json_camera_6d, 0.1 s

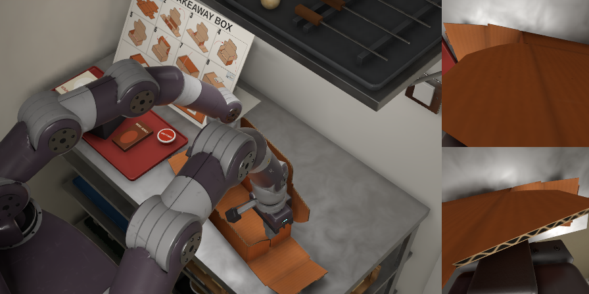R 116 191 1485, 9 61 78, 57 61 -55, 0. L -12 67 1599, -9 70 70, 57 61 -54, 0. Base. Camera 1311, 0 -66 -75
{"right": {"position": [0.116, 0.191, 1.485], "rotation": [0.819, -0.495, 0.290, 0.566, 0.615, -0.549], "gripper": 0.000}, "left": {"position": [-0.012, 0.067, 1.599], "rotation": [0.817, -0.355, 0.455, 0.570, 0.615, -0.545], "gripper": 0.000}, "base": [0.000, 0.000, 0.000]}

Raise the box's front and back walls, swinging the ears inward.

{"right": {"position": [0.118, 0.192, 1.484], "rotation": [0.817, -0.496, 0.294, 0.570, 0.619, -0.541], "gripper": 0.000}, "left": {"position": [-0.010, 0.073, 1.606], "rotation": [0.816, -0.362, 0.450, 0.572, 0.611, -0.547], "gripper": 0.000}, "base": [0.000, 0.000, 0.000]}
